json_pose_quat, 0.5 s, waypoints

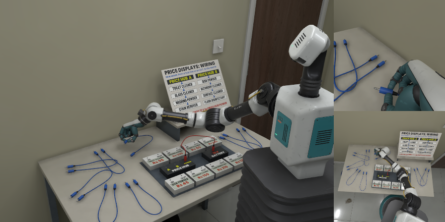R 573 -563 55, 31 37 -88, 77 -63 0, 1, tips 18 34 106, 19 56 108, 6 45 63, -10 43 56, -22 41 51. Base. Camera 719 861 899, -22 -88 -42, -97 24 2
{"arm": {"position": [0.573, -0.563, 0.055], "rotation": [0.105, -0.875, -0.415, -0.224], "gripper": 0.001, "thumb": [0.018, 0.034, 0.106], "index": [0.019, 0.056, 0.108], "middle": [0.006, 0.045, 0.063], "ring": [-0.010, 0.043, 0.056], "little": [-0.022, 0.041, 0.051]}, "base": [0.000, 0.000, 0.000]}

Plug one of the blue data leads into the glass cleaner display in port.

{"arm": {"position": [0.531, -0.556, 0.124], "rotation": [0.039, -0.865, -0.487, -0.113], "gripper": 0.000, "thumb": [0.019, 0.043, 0.101], "index": [0.021, 0.047, 0.103], "middle": [0.007, 0.045, 0.063], "little": [-0.021, 0.041, 0.051]}}
